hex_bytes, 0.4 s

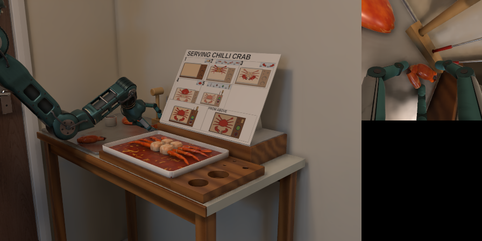R -120 401 1524, 62 64 46, 77 -38 -51, 66, tips 0 -41 152, 36 21 152, -36 21 152. Base. Camera 434, 0 25 97, 100 2 0

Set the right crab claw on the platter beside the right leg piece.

7FA7FB80C800800800AD78008947FE7817AF80187F7AF801800800800
